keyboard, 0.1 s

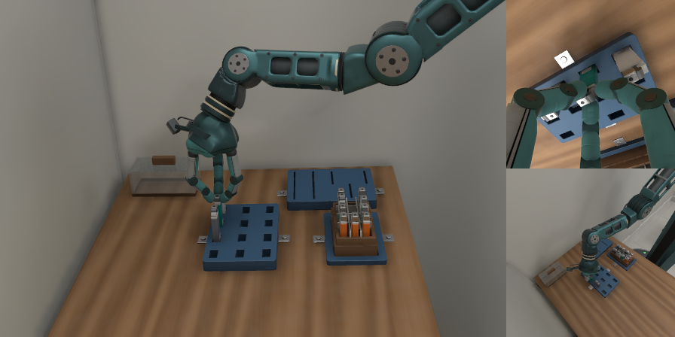R -101 600 1135, 0 100 0, 89 0 45, 12, tips 0 -14 153, 13 7 152, -13 7 153. Base. Camera 686, -2 44 90, 100 6 0

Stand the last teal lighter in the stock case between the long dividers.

> r2 x12 thumb 0 2 -2 index -3 -1 -2 middle 3 0 -2
